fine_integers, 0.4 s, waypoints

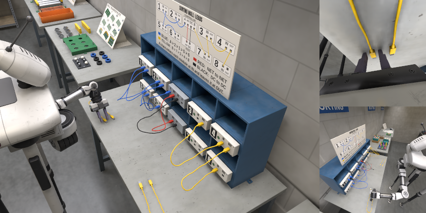R 532 356 15, 7 -51 -86, 99 12 1, 32. Base. Camera 176 -976 1173, 39 68 -62, 87 -50 0
53215,35630,1549,17921,20154,-4842,3175,0,0,0

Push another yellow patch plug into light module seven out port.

53209,35623,1252,17927,20170,-4833,0,-4,0,0
